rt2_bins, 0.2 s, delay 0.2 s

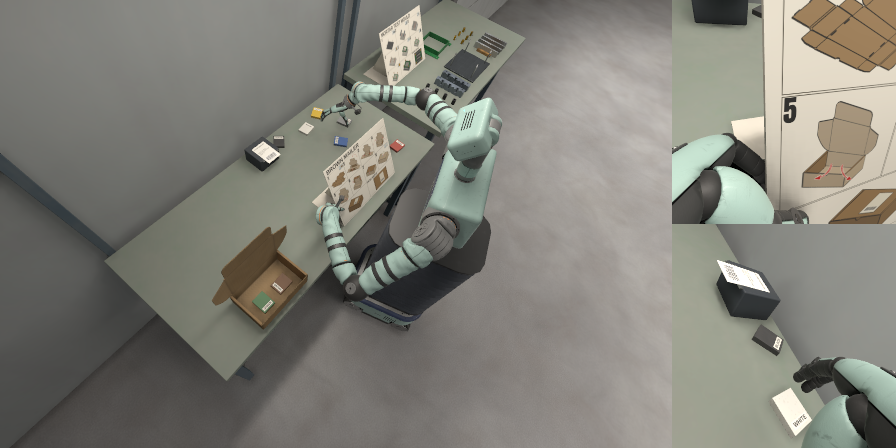R 606 -344 915, -3 13 -99, 96 27 0, 81, tips 12 -23 96, 18 102 96, 4 102 97. L 396 63 864, -55 -60 -59, -83 29 48, 2, tips 12 -31 104, 15 -46 105, 3 -46 105. Base. Camera 250 799 2045, 10 -48 -87, -91 -39 11

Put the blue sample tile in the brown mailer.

0 118 123 114 133 131 128 0 128 128 128 128 128 128 128 128 128 137 138 138 128 128 128 150 128 138 128 130 118 129 128 122 128 128 128 128
